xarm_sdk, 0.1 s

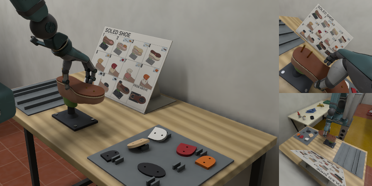R 23 455 934, -3 -1 -100, 0 100 -1, 67, tips 15 6 124, 21 87 125, 4 88 126. Base. Camera 902 -87 1306, -68 63 -37, 68 73 0
arm.set_servo_cartesian([23.4, 454.7, 934.4, -179.7, -2.0, 179.8])
arm.set_gripper_position(590)
arm.move_thumb(15.4, 6.0, 124.5)
arm.move_index(21.0, 87.3, 125.3)
arm.move_middle(3.9, 87.8, 125.7)
base.move(0.0, 0.0, 0.0)

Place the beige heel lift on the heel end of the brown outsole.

arm.set_servo_cartesian([23.4, 455.0, 936.9, -179.7, -2.0, 179.8])
arm.set_gripper_position(593)
arm.move_thumb(15.5, 5.8, 124.5)
arm.move_index(21.0, 87.9, 125.2)
arm.move_middle(4.6, 88.2, 125.8)
